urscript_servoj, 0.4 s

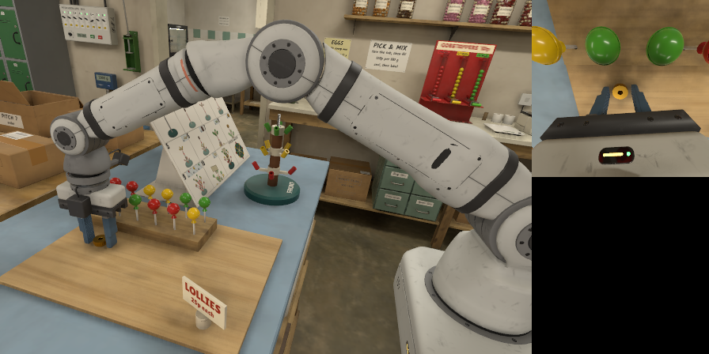R joints -6 58 61 0 61 -91, 761 72 25, 1 0 -100, -99 -11 -1, 39. Torso joints 527. Base. Camera 322 466 421, 23 -88 -42, -95 -29 8
servoj([-0.1027, 1.0192, 1.0560, 0.0002, 1.0605, -1.5800])
rq_move(165)
set_torso([0.527])
set_base([0.000, 0.000, 0.0000])

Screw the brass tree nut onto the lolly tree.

servoj([-0.1024, 1.0207, 1.0528, 0.0003, 1.0612, -1.5803])
rq_move(255)
set_base([0.000, 0.000, 0.0001])
